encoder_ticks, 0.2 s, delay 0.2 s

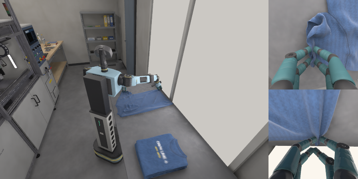R joints 80 42 -109 48 76 -56 -21, 621 -479 848, 23 -34 -91, 79 61 -3, 3, tips 18 3 129, 19 23 130, -19 5 132, -19 -5 132. L joints 76 11 -102 93 -102 76 -73, 382 -37 849, -5 -2 -100, -92 -39 5, 0, tips 18 6 132, 19 -10 132, -19 -10 132, -19 6 132. Torso joints 731. Base. Camera -853 -682 1810, 77 31 -56, 38 -93 1
2955,2526,809,2597,2918,1410,1814,3,18,3,129,19,23,130,-19,5,132,-19,-5,132,2916,2169,889,3100,889,2908,1221,0,18,6,132,19,-10,132,-19,-10,132,-19,6,132,731,0,0,2048

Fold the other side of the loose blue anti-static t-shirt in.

2978,2560,807,2649,2901,1398,1832,0,18,15,121,19,2,122,-19,-21,115,-19,21,115,2949,2166,917,3142,910,2948,1270,0,18,-25,111,19,32,99,-19,32,98,-19,-34,98,731,0,0,2048
